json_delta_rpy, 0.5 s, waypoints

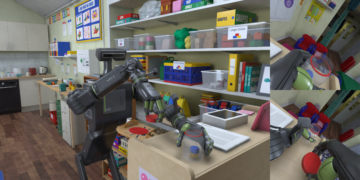R 616 -126 121, 0 0 -100, 100 1 0, 53, tips 15 14 124, 24 82 125, 6 80 125, -10 42 57, -22 41 52. L 788 -92 52, 54 -76 -36, -82 -58 0, 79, tips 15 0 125, 21 -94 126, 4 -93 125, -12 -93 122, -28 -95 107. Camera 1229 -659 367, -80 58 -17, 59 81 -1

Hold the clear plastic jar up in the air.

{"right": {"position": {"x": -28.9, "y": -9.6, "z": 79.4}, "rotation": {"roll": -0.1, "pitch": 0.0, "yaw": 19.5}, "grip": 0.39, "thumb": {"thumb_x": 3.5, "thumb_y": 33.8, "thumb_z": -8.6}, "index": {"index_x": -1.7, "index_y": -16.6, "index_z": -2.1}, "middle": {"middle_x": -0.3, "middle_y": -16.9, "middle_z": -4.1}, "ring": {"ring_x": -0.5, "ring_y": 0.8, "ring_z": -1.1}, "little": {"little_x": 0.2, "little_y": 0.4, "little_z": -0.9}}, "left": {"position": {"x": 5.5, "y": -5.5, "z": -2.8}, "rotation": {"roll": 0.0, "pitch": 0.0, "yaw": 0.2}, "grip": 0.70, "thumb": {"thumb_x": 0.0, "thumb_y": -5.1, "thumb_z": 0.0}, "index": {"index_x": 0.0, "index_y": 5.6, "index_z": 0.0}, "middle": {"middle_x": 0.0, "middle_y": 9.5, "middle_z": 0.0}, "ring": {"ring_x": 0.0, "ring_y": 9.5, "ring_z": 0.0}, "little": {"little_x": 0.8, "little_y": 10.9, "little_z": 2.7}}}
